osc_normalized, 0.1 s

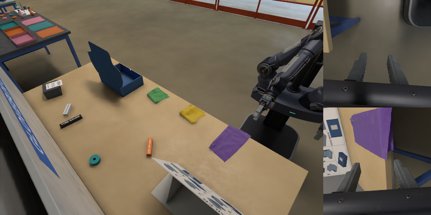R 511 -103 879, 83 -9 -55, -55 5 -84, 59. L 486 178 912, 0 0 -100, -100 9 0, 36. Base. Camera 1358 -26 1675, -52 -49 -70, -64 76 -6

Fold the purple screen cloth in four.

[0.006, -0.024, -0.048, 0.001, -0.087, 0.001, -0.07, 0.000, 0.000, 0.000, 0.000, 0.000, 0.000, 0.35, 0.000, 0.000, 0.000]
